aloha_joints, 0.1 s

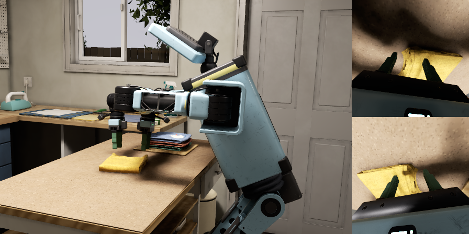R joints 107 25 -83 90 89 -87 -118, 522 -73 904, -6 15 -99, 3 -99 -15, 66. L joints 118 -3 -97 95 90 -91 100, 389 -73 905, 5 15 -99, -3 99 15, 68. Torso joints 412. Base. Camera 8 1483 1291, 15 -98 -15, -99 -16 3
[2.058, -0.060, -1.697, 1.656, 1.563, -1.593, 1.742, 0.62, 1.870, 0.438, -1.452, 1.563, 1.548, -1.516, -2.066, 0.60, 0.412, 0.000, 0.000, 0.000]

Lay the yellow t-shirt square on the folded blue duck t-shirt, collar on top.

[2.033, -0.041, -1.712, 1.673, 1.543, -1.573, 1.743, 0.62, 1.852, 0.421, -1.464, 1.547, 1.519, -1.496, -2.069, 0.60, 0.412, 0.000, 0.000, 0.000]
